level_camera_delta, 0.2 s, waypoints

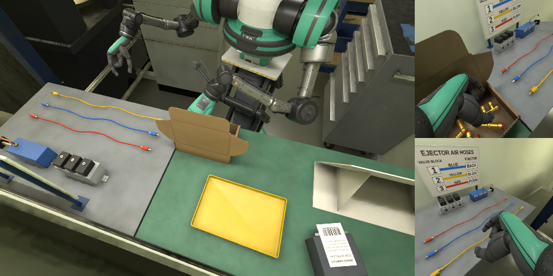R -383 585 733, 16 82 -55, -96 0 -28, 25, tips 15 19 125, 15 74 126, 6 43 74, -10 41 66, -21 39 59. L -84 646 514, -28 94 20, 57 -1 82, 33, tips 15 -13 124, 15 -80 125, 7 -43 72, -10 -41 63, -22 -40 56. Base. Camera 783, -3 84 55, 100 3 0

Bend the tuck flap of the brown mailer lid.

R500500500500500500499t500500500i500500500m500501499r500500499l499501499 L500500500500500500501t500500500i500500500m500499501r500500502l501501503 B500500500
